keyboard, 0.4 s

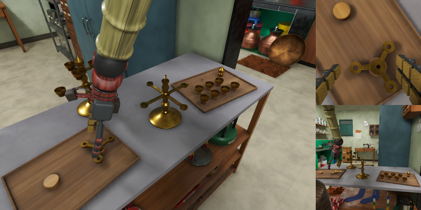R -210 463 399, -33 94 -9, -28 0 96, 100. Camera 1348, -1 63 78, 100 2 0

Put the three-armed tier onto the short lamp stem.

> f3
